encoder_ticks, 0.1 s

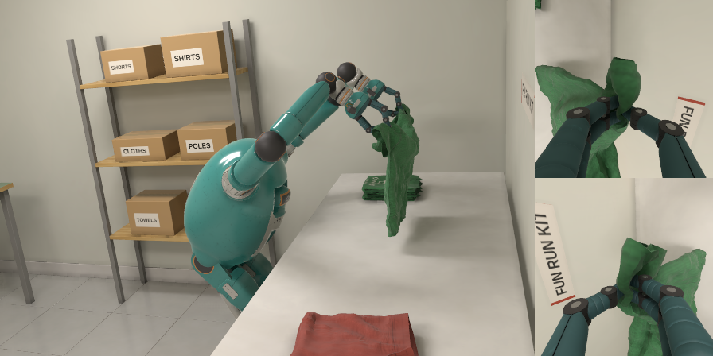R joints 147 76 -70 98 -100 90 54, 603 -211 433, 78 -1 -63, -63 1 -78, 0, tips 0 -4 141, 12 8 145, -12 8 145. L joints 151 57 -74 90 -102 91 65, 608 79 431, 78 0 -63, 63 -1 78, 0, tips 0 5 143, 12 -7 146, -12 -8 146. Torso joints 359. Base. Camera 869 -2011 809, -34 90 -27, 94 33 -11
3718,2909,1250,3158,912,3069,2666,0,0,-4,141,12,8,145,-12,8,145,3771,2697,1202,3074,886,3082,2782,0,0,5,143,12,-7,146,-12,-8,146,359,0,0,2048

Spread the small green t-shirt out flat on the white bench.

3732,2896,1258,3129,895,3068,2650,0,0,13,131,12,-10,136,-12,-8,137,3788,2687,1205,3041,869,3079,2758,0,0,-15,131,12,12,136,-12,11,137,359,0,0,2048
